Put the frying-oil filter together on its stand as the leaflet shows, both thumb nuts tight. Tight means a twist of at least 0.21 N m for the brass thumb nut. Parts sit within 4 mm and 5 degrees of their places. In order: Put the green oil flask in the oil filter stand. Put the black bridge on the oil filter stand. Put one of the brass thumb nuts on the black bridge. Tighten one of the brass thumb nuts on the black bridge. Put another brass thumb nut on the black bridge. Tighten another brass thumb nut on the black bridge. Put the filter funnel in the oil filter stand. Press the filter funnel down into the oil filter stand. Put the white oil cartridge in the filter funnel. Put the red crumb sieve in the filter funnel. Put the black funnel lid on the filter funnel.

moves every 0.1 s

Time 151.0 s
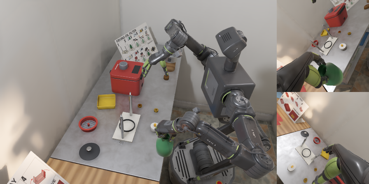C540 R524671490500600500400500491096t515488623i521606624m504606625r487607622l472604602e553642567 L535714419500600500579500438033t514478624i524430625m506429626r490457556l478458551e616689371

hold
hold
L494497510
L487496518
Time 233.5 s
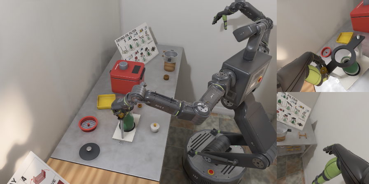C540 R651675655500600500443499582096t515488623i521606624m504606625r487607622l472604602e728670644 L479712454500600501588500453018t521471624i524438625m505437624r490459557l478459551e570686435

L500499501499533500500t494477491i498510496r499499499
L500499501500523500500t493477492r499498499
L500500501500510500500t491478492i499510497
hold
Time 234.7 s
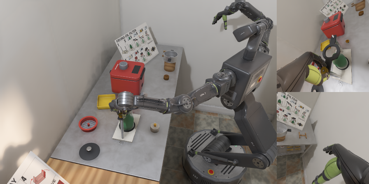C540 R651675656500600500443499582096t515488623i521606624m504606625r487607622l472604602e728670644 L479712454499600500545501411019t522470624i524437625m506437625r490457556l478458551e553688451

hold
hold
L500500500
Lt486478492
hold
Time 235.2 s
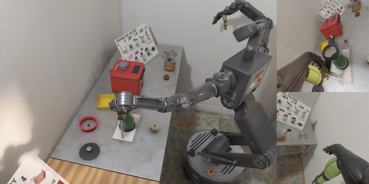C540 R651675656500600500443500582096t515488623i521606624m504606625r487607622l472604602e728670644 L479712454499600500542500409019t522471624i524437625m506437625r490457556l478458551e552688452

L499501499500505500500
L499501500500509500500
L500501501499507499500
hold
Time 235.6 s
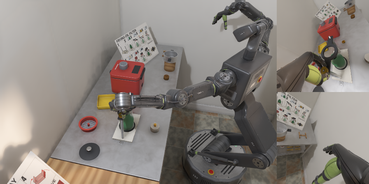C540 R651675656500600500443500582096t515488623i521606624m504606625r487607622l472604602e728670644 L479712454500600501535501406019t522471624i524436625m506437625r490457556l478458551e549684458

hold
L500500500499501500500
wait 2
L500499500500500500500
hold
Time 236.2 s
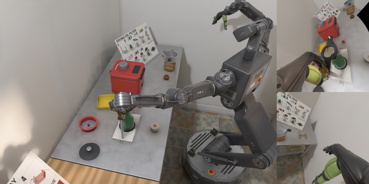C540 R651675656500600500443500582096t515488623i521606624m504606625r487607622l472604602e728670644 L479712454500600501535501406019t522471624i524436625m506437625r490457556l478458551e548684458

hold
L500500501
Lt492487496i499506498m500505498
L500500500499501500500t498498500i500501500m500501500
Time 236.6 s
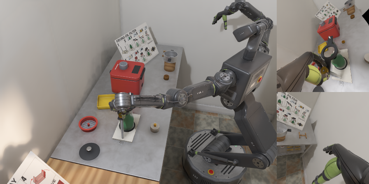C540 R651675656500600500443500582096t515488623i521606624m504606625r487607622l472604602e728670644 L479712454500600501536501407019t522471624i524436625m506437625r490457556l478458551e549684458

Lt500502500i500498500m500498500
Lt499504500i500496500m500496500
L501500500499501500500t497507500i500492500m500491500r500501501l500501501
Lt493511500i500490500m500488500r500501502
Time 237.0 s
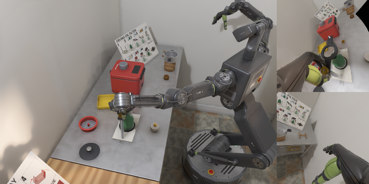C540 R650675655500600500443500582096t515488623i521606624m504606625r487607622l472604602e728670644 L479712454499600501534501406029t523475624i524431625m506432625r490457556l478458551e548684458

Lt493509500m500491500r500502506l500501504
Lt495504500m500496500r500501504l501503505
Ll501501506
Lr501502503
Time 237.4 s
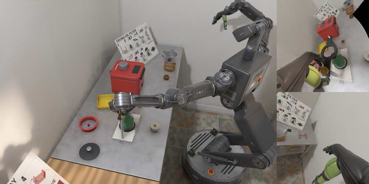C540 R651675656500600500443500582096t515488623i521606624m504606625r487607622l472604602e728670644 L479712454499600500534501406044t516483624i524424625m506424625r490459561l478461556e548684458

Lt499500500r501502503l500499503
Lt499500500r500501503
hold
Lr500499501l501501501
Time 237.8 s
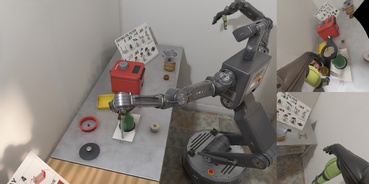C540 R651675656500600500443500582096t515488623i521606624m504606625r487607622l472604602e728670644 L479712453499600500534500406044t515483624i524424625m506424625r490461565l478460559e548684458

L501497500500497500500r500499501
L501494500500491500500r500499501
L501489500500486500500
L501485500500483500500
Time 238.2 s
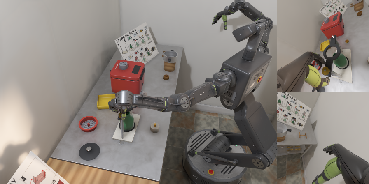C540 R650675655500600500443500582096t515488623i521606624m504606625r487607622l472604602e728670644 L479709453500600499548500412044t515483624i524424625m506424625r490460566l479461560e552687453

L501483501501482500500
L502483501501482500500
L501485501500485500500
L501491501500492500500
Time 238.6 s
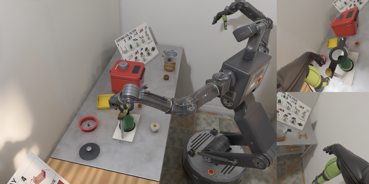C540 R651675655500600500443500582096t515488623i521606624m504606625r487607622l472604602e728670644 L479703454500600500567500426044t515483624i524424625m506424625r490460566l479461560e558688446

hold
hold
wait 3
L501499500
hold
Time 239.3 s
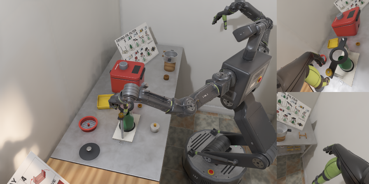C540 R651675655500600500443500582096t515488623i521606624m504606625r487607622l472604602e728670644 L479703453500600500568500426044t515483624i524424625m506424625r490460566l479461560e558688445

hold
hold
L505497511t500501500i500499500m500499500
L509495524
L514494536500499500500
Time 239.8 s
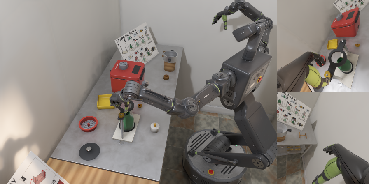C540 R650675655500600500443500582096t515488623i521606624m504606625r487607622l472604602e728670644 L481702458500600500568500426046t515484624i524423625m506423625r490460566l479461560e560687443

L518493545
L520493549
L520492550
L519493551
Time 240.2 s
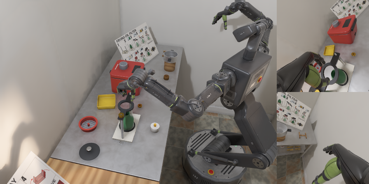C540 R651675655500600500444500583096t515488623i521606624m504606625r487607622l472604602e728670644 L489700479500600499568500427046t515484624i524423625m506423625r490460566l479461560e565686439

L519495551
L519502551
L519512549
L517525542
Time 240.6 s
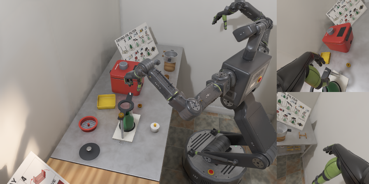C540 R651675656500600500443500582096t515488623i521606624m504606625r487607622l472604602e728669644 L496701501500600499568499427046t515484624i524423625m506423625r490460566l479461560e563687441

L513536534
L510544525e505501495
L508549520e505501495
L506550518e502500498
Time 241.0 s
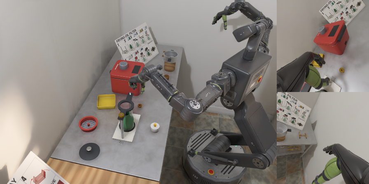C540 R651675656500600500443500582096t515488623i521606624m504606625r487607622l472604602e728670644 L501720513500600499569499427046t515484624i524423625m506423625r490460566l479461560e564687439

L506550517e499499501
L507547516e496502503
L506542515501500501500
L504532512
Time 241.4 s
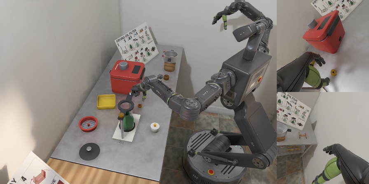C540 R651675656500600500443500582096t515488623i521606624m504606625r487607622l472604602e728669644 L503741520500600500569500427046t515484624i524423625m506423625r490460566l479461560e563687441

L504523508
L503511504500500500500
hold
hold
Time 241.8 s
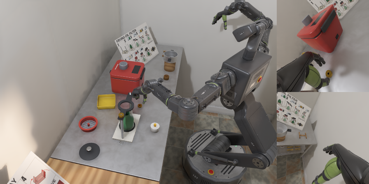C540 R651675656500600500443500582096t515488623i521606624m504606625r487607622l472604602e728670644 L504747522500600500569500427046t515484624i524423625m506423625r490460566l479461560e561688442

hold
hold
hold
L499499499
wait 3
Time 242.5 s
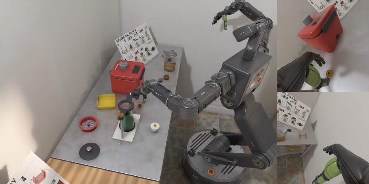C540 R651675656500600500443500582096t515488623i521606624m504606625r487607622l472604602e728670644 L504747522500600500569500427046t515484624i524423625m506423625r490460566l479461560e562688442

L500506499
L500513499
L500519499
L500521499
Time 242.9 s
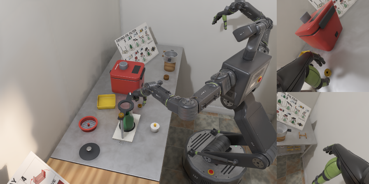C540 R651675656500600500443500582096t515488623i521606624m504606625r487607622l472604602e728670644 L503753521500600500569500427046t515484624i524423625m506423625r490460566l479461560e561688442

L501518499
L501512500
L500506500
hold
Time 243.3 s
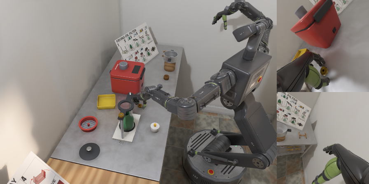C540 R651675656500600500443500582096t515488623i521606624m504606625r487607622l472604602e728670644 L503759521500600500569500427046t515484624i524423625m506423625r490460566l479461560e560689443

hold
hold
Lt500495500i500505500m500505500
hold
Lt500495500i500505500m500505500
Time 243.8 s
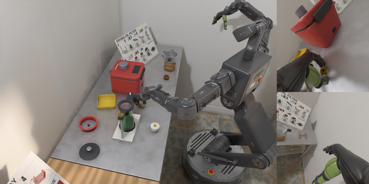C540 R651675656500600500443500582096t515488623i521606624m504606625r487607622l472604602e728670644 L503759521500600500569500427038t515480624i524427625m506427625r490460566l479461560e560689443

Lt500496500i500505500m500505500
Lt500496500i500505500m500505500
Lt500496500i500505500m500505500
Lt500496500i500505500m500505500
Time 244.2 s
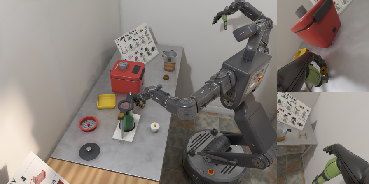C540 R651675656500600500443500582096t515488623i521606624m504606625r487607622l472604602e728670644 L503759521500600500569500427027t515475624i524433625m506433625r490460566l479461560e560689443

Lt500496500i500505500m500505500
Lt500496500i500505500m500501500
Lt500501500i500505500
Lt500495499i499502500m500503499
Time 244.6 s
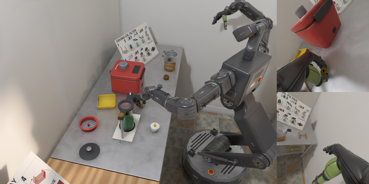C540 R651675656500600500443500582096t515488623i521606624m504606625r487607622l472604602e728670644 L503759521500600500569500427024t515475625i525437626m506434626r490460566l479461560e560689443

Lt501487497i498504499m500507498r500500498l500500498
Li499504498r500500497l501500497
Lt501486497i499505498m500506498r500500497
L501493500t501486496i499506498m500507497r500500497l501500497
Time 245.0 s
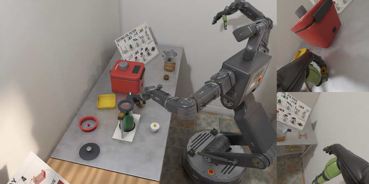C540 R651675656500600500443500582096t515488623i521606624m504606625r487607622l472604602e728670644 L503759521500600500569500427022t516473625i524437625m506435626r490460563l479461557e560689443

L501482500r500500497
L499471499500498500500r500500497l500500497
L499464498500493500500t500486496r500500497
L498458496500488500500
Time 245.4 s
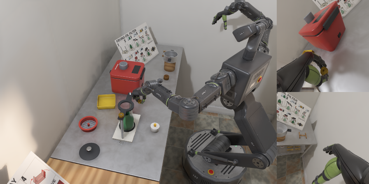C540 R651675656500600500443500582096t515488623i521606624m504606625r487607622l472604602e728670644 L503746520500600500574500432021t516473624i524437625m507435625r491460559l479461554e562687441

L497453495500486500500r500499498l500499498
L498451495500486500500t500485496i499507498m499508497
L498451495500486500500t500483495i499508498m499509497
L497451495500486500500t501481494i499509497m499510496r499499499l500499499
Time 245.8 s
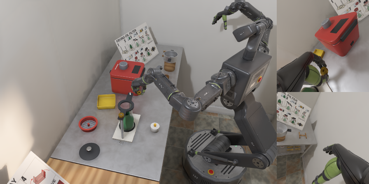C540 R651675656500600500443500582096t515488623i521606624m504606625r487607622l472604602e728670644 L502725518499600500587501450021t516472624i524438625m506435625r491459557l479460552e563686441

L497451495499486499500
L496454494499485499500r499499499l500499499
L495459492500485500500r500499499l500499499
L491467484500485500500
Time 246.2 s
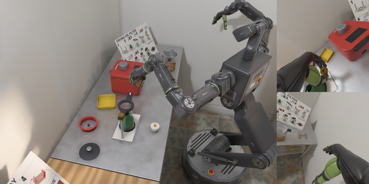C540 R651675656500600500443500582096t515488623i521606624m504606625r487607622l472604602e728670644 L499706514500600500596500470020t516472624i524438625m506435625r490458556l478459551e558688445

L484476473500485500500
L480486466499486500500
L480494465499487500500
L485503473500491500500
